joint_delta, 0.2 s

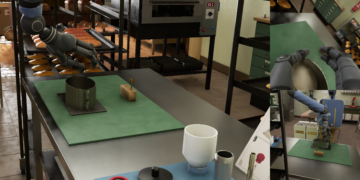R joints 120 35 -124 132 -56 -44 -135, 767 -112 137, 78 12 -61, 47 -75 46, 34, tips 0 -29 177, 15 25 178, -15 29 179. Torso joints 618. Camera 148 -1361 495, 53 79 -31, 84 -55 4

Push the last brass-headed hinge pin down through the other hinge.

R503511494448489539509502t500499500i500503500m500500500
